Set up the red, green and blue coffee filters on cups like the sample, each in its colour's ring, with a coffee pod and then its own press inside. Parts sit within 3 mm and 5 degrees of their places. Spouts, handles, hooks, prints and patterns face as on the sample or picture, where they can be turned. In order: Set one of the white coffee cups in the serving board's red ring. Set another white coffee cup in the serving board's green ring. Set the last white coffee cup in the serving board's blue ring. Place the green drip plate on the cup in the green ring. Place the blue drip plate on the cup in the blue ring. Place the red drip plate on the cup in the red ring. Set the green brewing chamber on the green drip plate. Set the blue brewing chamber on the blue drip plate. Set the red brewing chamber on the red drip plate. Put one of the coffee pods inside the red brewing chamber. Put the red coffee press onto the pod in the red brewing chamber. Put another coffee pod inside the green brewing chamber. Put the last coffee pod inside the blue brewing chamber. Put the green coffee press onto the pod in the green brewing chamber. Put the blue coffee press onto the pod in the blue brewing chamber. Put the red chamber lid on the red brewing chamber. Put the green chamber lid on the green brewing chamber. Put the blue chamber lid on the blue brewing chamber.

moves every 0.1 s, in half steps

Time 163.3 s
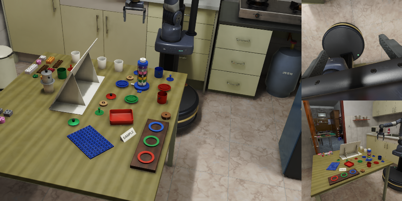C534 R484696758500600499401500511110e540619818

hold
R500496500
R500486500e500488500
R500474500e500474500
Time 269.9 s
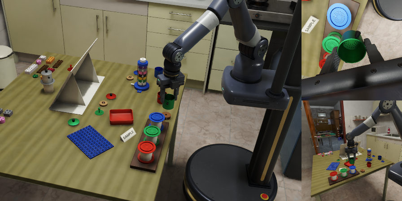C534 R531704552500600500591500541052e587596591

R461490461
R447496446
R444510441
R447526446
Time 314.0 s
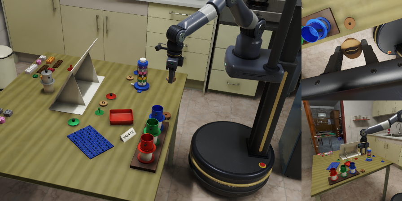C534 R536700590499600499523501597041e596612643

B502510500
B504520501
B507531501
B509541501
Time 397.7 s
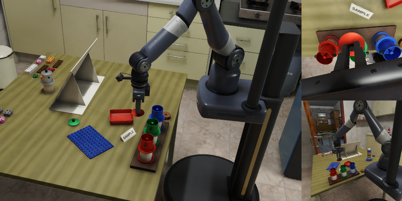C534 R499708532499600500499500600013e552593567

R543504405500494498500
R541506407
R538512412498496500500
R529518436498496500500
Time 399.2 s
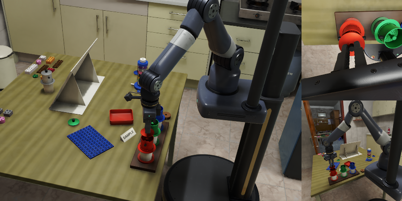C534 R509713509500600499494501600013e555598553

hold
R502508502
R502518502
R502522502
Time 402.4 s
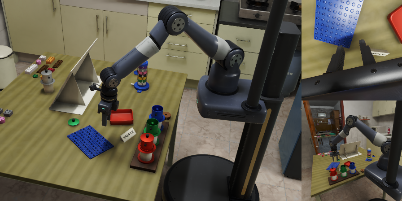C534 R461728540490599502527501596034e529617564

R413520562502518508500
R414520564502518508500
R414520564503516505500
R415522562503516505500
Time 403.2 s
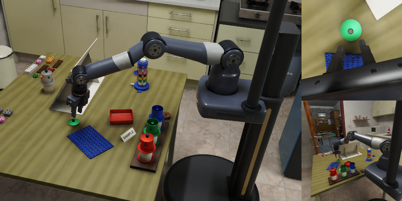C534 R423740566484598510550500587034e511650576

R463524527501510506500
R482510512501504504500
R495502505
hold
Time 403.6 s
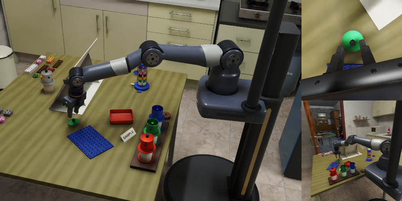C534 R419742569482598511553500585034e510661578

hold
hold
hold
R504496499
hold
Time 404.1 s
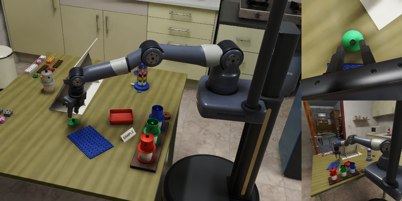C534 R419742568482598511552500585034e510661578

hold
hold
R502510502500496500500
R501520504500490500500
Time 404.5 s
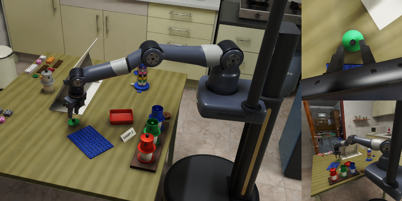C534 R419744568482598510550500586034e510661578

R501528504500488500500
R501530504500490500500
R500528502500494500500
R500520502
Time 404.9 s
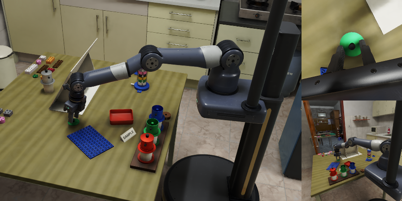C534 R419750569481598509545500589034e509667578

R502510502
hold
hold
R502498502500500500477
hold
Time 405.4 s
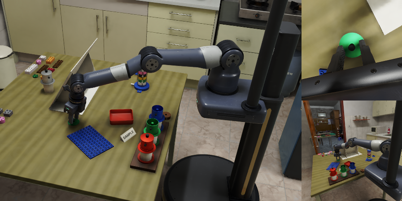C534 R419751569481598509545500589028e509668578

hold
hold
hold
hold
R502494502
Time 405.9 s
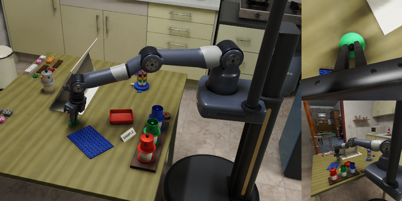C534 R419751569481598509545500589013e509669578

R502478502498500500497
R502456500498498500500
R503428497500492500500
R507406494500488500500
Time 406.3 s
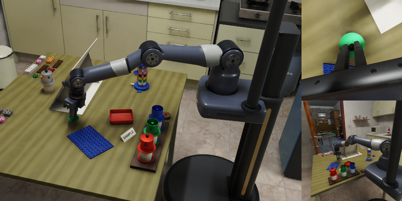C534 R419745569481598509544501590013e510659578

R512394487500484500500
R516396478500484500500
R525404466500484500500
R533412456500484500500
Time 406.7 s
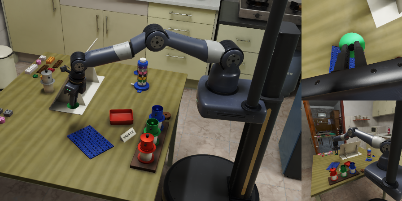C534 R423720563480598506531501595013e514639577

R544428441500484500500
R552446429500484500500
R556464420500484498500
R560480417500484498500
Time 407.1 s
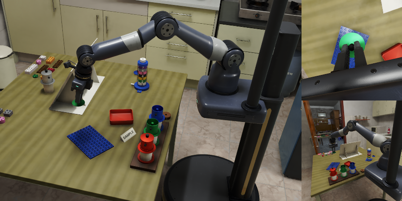C534 R433708548479598504519500598013e522625570

R566490416500482500500
R571496423500482500500
R579498431500484500500
R588498442500484500500
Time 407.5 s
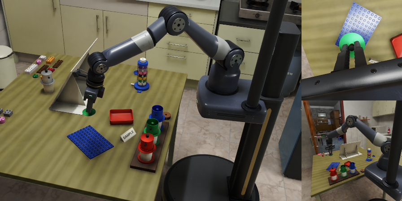C534 R448707531479598501506500600013e530615563

R597496456498484500500
R600496472498484498500
R604498489500484498500
R605500504500484500500
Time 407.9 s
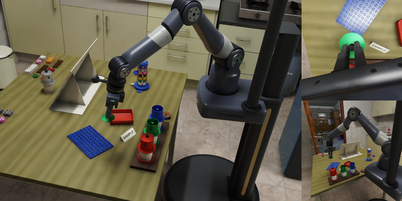C534 R470707524479598498494500600013e543603561

R606498516500484500500
R604498526500484498500
R603500531500484498500
R601502533500484500500
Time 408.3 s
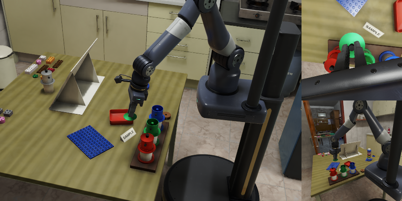C534 R493708528479598495482501598013e555592565

R599508532500484500500
R593514531502484498500
R571518523502488498500
R545520517500492498500
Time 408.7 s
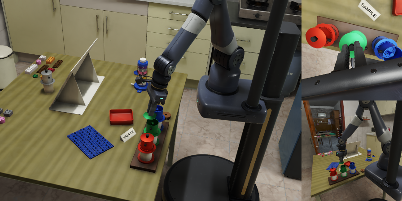C534 R512711534480598494471500596013e564586568

R520514508
R507504503500498500500
R500500502
hold
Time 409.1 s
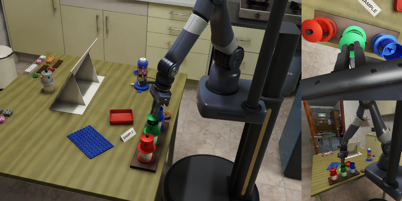C534 R515713535480598493469500595013e564586568

hold
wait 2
R498500502
hold
hold
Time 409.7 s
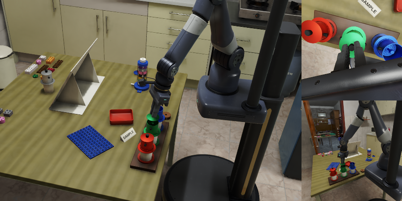C534 R514713535480598493469500595013e564586568

hold
R503508503
R503518503
R502522502
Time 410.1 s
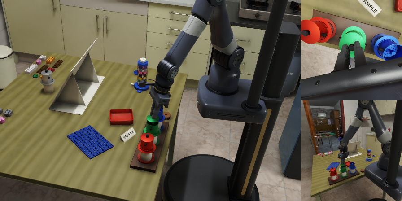C534 R514715535480598493469500595013e563587567

R502522502
R502518502
R500514502
hold
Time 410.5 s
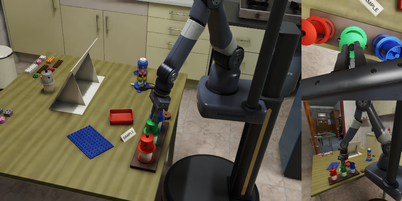C534 R515720535480598493469500595013e560589565

hold
hold
hold
R502500502500500500521
hold
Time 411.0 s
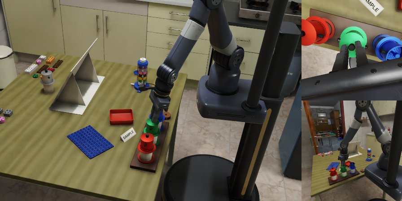C534 R515720535480598493469500595022e560590565

hold
R500498502
hold
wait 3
R500494502
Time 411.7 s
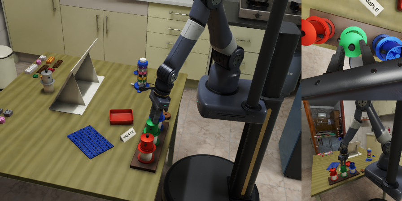C534 R515720535480598493469500595034e560590565

R500478502
R502460508
R498442529500504498500
R494434557500506498500
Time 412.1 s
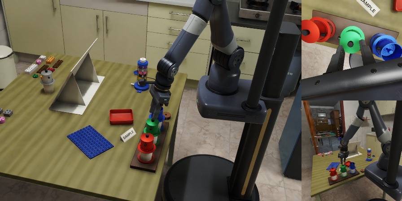C534 R515714536480598493469500595034e565585570

R491448582502506498500
R489468599502506498500
R486482605501508496500
R487488607501508496500
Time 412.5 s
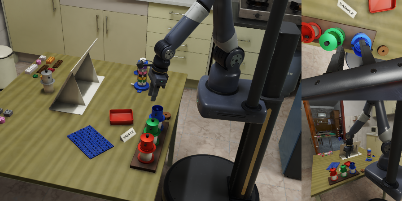C534 R512704555482598494474501596034e570581582

R487494607502506498500
R489498609503506497500
R487498607503508497500
R487500607502508498500
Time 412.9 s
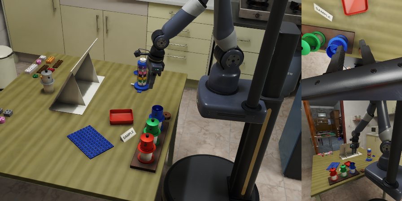C534 R509702581485599496479501598034e571580591

R487500609502508498500
R487500609501508496500
R487500607501506496500
R485502608503506497500
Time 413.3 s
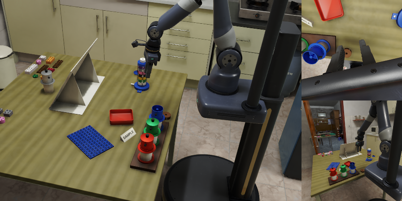C534 R506702605487599497485501599034e568581599

R485502608503508497500
R487500609501508496500
R487500609502506498500
R487500607503506497500
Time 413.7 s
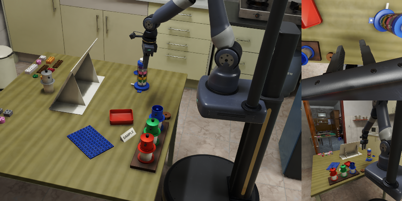C534 R503702628489599498490501599034e563584609

R487500607503508495500
R487500607501508496500
R487500607502508498500
R486502605502508498500
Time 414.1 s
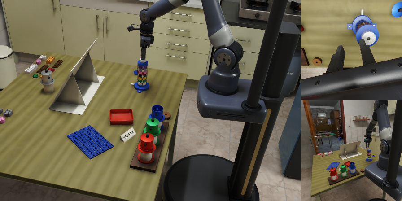C534 R500702649492600499495501600034e558589620

R486506605502506498500
R488512605502506498500
R489522601502508498500
R488534597501508496500
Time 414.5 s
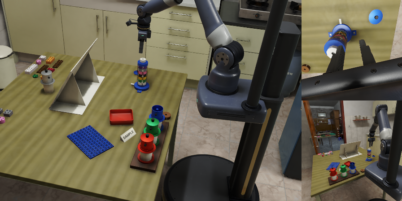C534 R496705675494600500501500600034e553598633

R489550588501506496500
R491566580502506498500
R494582565502508498500
R494590548502508498500
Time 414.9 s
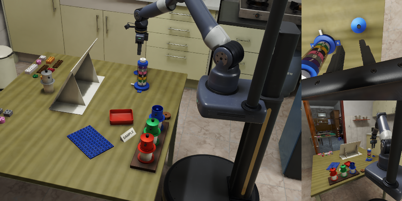C534 R494719693497600500506500600034e546613646

R497598531502506498500
R498596519500506498500
R500574508500506498500
R503550503
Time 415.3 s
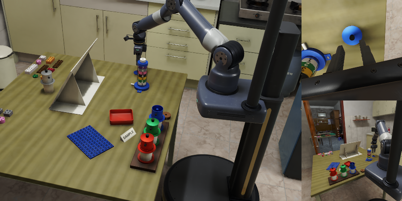C534 R493739698500600499511501599034e540628653

R502524500
hold
hold
R502498498
hold
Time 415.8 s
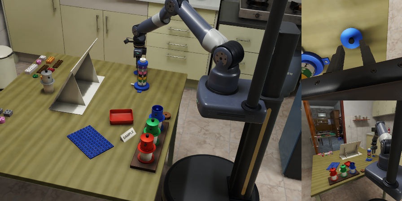C534 R493743699499600500511500599034e540630654

hold
R502498498
R503498495
hold
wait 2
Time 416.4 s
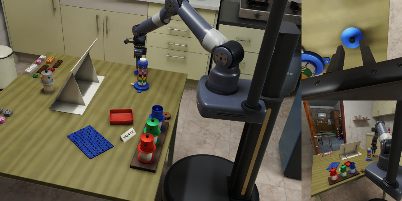C534 R493743698499600500511500599034e540630653

R502510500
R502522500
R502530500
R500530500
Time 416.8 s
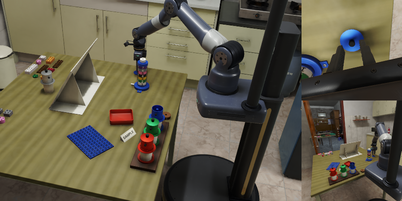C534 R493748698500600500511500599034e539633654

R502526500
R502518500
R502508500
hold
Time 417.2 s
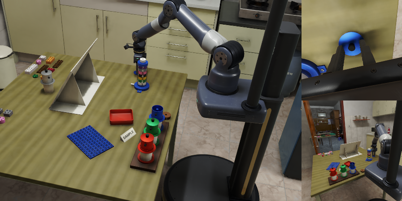C534 R493752698500600500511500599034e538636655

hold
R502498498500500500477
hold
hold
hold
